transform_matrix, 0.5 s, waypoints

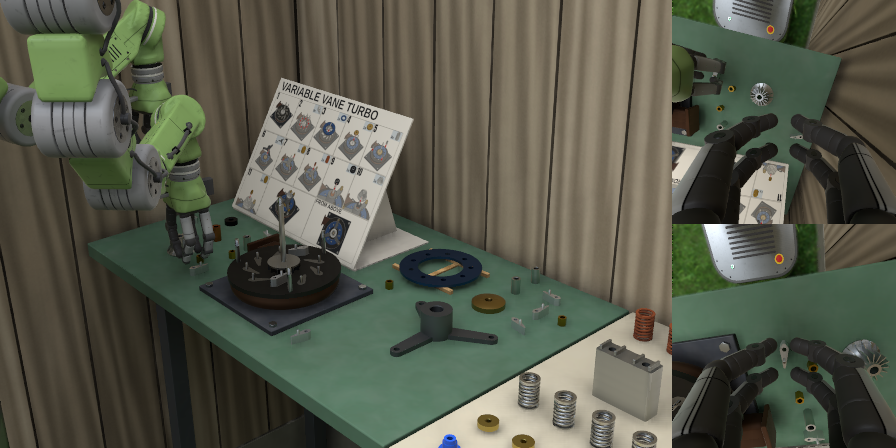R 391 118 48, 1 0 -100, 11 99 0, 13, tips 18 -14 147, 18 14 146, -18 15 147, -18 -15 147. L 425 284 186, 0 0 -100, -21 98 0, 13, tips 18 14 147, 18 -15 147, -18 -14 146, -18 14 147. Base. Camera -365 -1290 773, 56 72 -40, 78 -62 -3
right matrix: -0.993 0.114 0.006 0.391 0.114 0.993 0.000 0.118 -0.005 0.001 -1.000 0.048; gripper: 0.013; thumb: 0.018 -0.014 0.147; index: 0.018 0.014 0.146; middle: -0.018 0.015 0.147; ring: -0.018 -0.015 0.147
left matrix: -0.979 -0.205 0.003 0.425 -0.205 0.979 -0.003 0.284 -0.002 -0.004 -1.000 0.186; gripper: 0.013; thumb: 0.018 0.014 0.147; index: 0.018 -0.015 0.147; middle: -0.018 -0.014 0.146; ring: -0.018 0.014 0.147
base: 0.000 0.000 0.000

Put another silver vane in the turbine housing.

right matrix: -0.993 0.115 0.006 0.392 0.115 0.993 0.001 0.118 -0.005 0.001 -1.000 0.017; index: 0.018 0.015 0.146; middle: -0.018 0.014 0.147; ring: -0.018 -0.014 0.147
left matrix: -0.979 -0.205 0.003 0.425 -0.205 0.979 -0.003 0.284 -0.003 -0.004 -1.000 0.187; gripper: 0.012; thumb: 0.018 0.015 0.146; index: 0.018 -0.014 0.147; middle: -0.018 -0.014 0.147
